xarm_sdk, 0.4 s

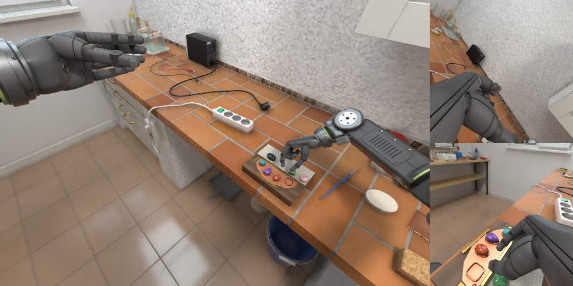R 491 -259 69, -45 36 -82, 60 80 2, 8, tips 12 24 104, 13 54 105, 5 37 62, -8 34 54, -18 33 49. L 404 82 450, 15 -98 -12, -98 -16 11, 81, tips 13 10 103, 18 -89 104, 3 -89 105, -11 -90 102, -24 -88 86. Base. Camera 134 -6 543, 71 -5 -71, -7 -100 0
right.set_servo_cartesian([490.8, -259.3, 68.6, 178.9, -35.3, 143.7])
right.set_gripper_position(87)
right.move_thumb(12.4, 24.4, 104.3)
right.move_index(12.8, 54.0, 104.9)
right.move_middle(5.4, 36.5, 61.7)
right.move_ring(-8.3, 33.7, 53.7)
right.move_little(-17.9, 33.0, 48.7)
left.set_servo_cartesian([404.4, 81.8, 449.7, 135.7, -80.7, -36.7])
left.set_gripper_position(850)
left.move_thumb(12.7, 10.3, 103.3)
left.move_index(17.8, -89.0, 104.3)
left.move_middle(3.3, -89.5, 105.3)
left.move_ring(-10.6, -90.1, 102.1)
left.move_little(-23.6, -87.9, 85.7)
base.move(0.0, 0.0, 0.0)

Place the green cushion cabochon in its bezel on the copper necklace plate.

right.set_servo_cartesian([511.6, -293.8, 75.5, 179.1, -34.9, 149.7])
right.set_gripper_position(126)
right.move_thumb(12.9, 21.9, 104.5)
right.move_index(12.4, 56.8, 105.0)
right.move_middle(5.3, 36.5, 62.6)
right.move_ring(-8.3, 33.7, 55.4)
right.move_little(-17.9, 33.0, 50.4)
left.set_servo_cartesian([404.6, 81.8, 449.6, 135.8, -80.8, -36.8])
base.move(0.0, 0.1, 0.0)
